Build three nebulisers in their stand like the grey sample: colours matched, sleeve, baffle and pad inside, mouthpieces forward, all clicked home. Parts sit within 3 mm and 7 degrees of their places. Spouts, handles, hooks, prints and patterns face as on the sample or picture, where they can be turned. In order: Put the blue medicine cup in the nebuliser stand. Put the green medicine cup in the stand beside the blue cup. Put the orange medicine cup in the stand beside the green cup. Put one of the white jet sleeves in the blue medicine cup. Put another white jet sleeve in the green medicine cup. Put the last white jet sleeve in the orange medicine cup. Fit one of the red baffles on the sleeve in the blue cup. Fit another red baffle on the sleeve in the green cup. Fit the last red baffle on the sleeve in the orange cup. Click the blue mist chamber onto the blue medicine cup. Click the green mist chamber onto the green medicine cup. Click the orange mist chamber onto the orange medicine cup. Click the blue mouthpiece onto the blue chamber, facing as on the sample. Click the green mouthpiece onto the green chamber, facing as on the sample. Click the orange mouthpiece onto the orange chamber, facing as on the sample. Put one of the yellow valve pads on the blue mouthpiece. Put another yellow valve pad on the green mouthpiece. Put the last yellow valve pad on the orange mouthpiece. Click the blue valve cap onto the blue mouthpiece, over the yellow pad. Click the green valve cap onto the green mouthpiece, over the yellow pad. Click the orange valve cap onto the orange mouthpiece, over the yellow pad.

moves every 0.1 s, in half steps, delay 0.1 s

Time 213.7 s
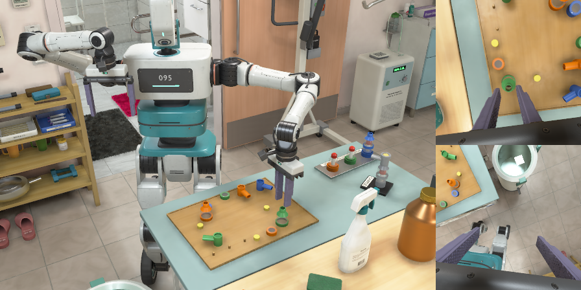C530 R410672609500600500400500504128e341618636 L553735563500600500449500586035e581659633

L501536502
L501538502
L500528500
L500518500
hold
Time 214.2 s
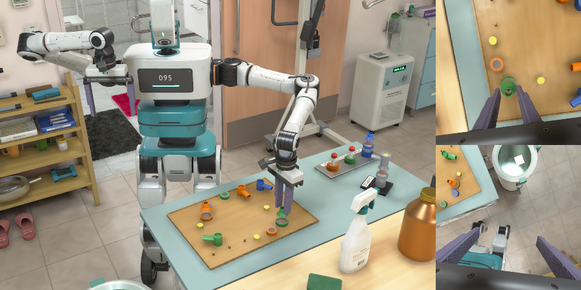C530 R410672609500600500400500504128e341618636 L554744563500600500449500586035e580661632

hold
hold
L500500500500500500478
hold
hold
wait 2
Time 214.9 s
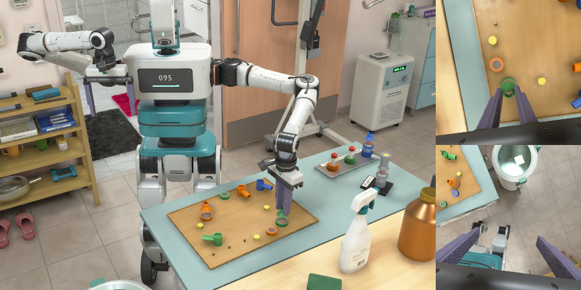C530 R410672609500600500400500504128e341618636 L554745563500600500449500586021e580661632

hold
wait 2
L501480502500500500490
L506460506
L523444526
L542438547
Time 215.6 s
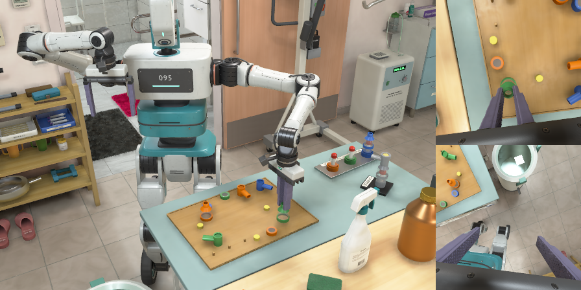C530 R410672609500600500400500504128e341618636 L555739564500600499449501586021e581660633

L556450566
L565470577503500501500
L570480581
L571484583
L570486581
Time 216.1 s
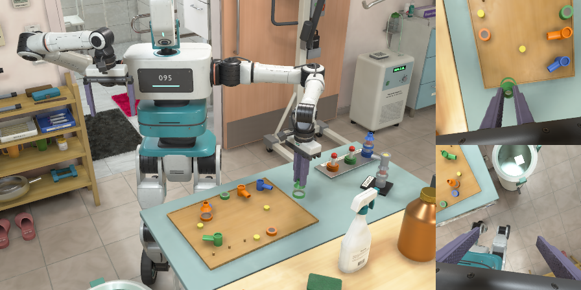C530 R410672609500600500400500504128e341618636 L572728584500600500449500586021e589659655

L570486581
L572486580e498510587
L572486580e493516580
L570484581
L571486583
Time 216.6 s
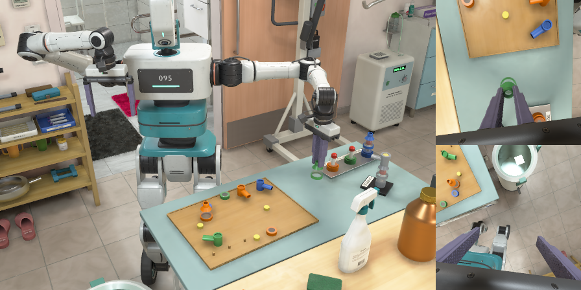C530 R410672609500600500400500504128e341619636 L592724606499600500449500586021e591661680

L573486582
L572484580
L570486581e483510551
L570486581e482510547
L572486580e484502538
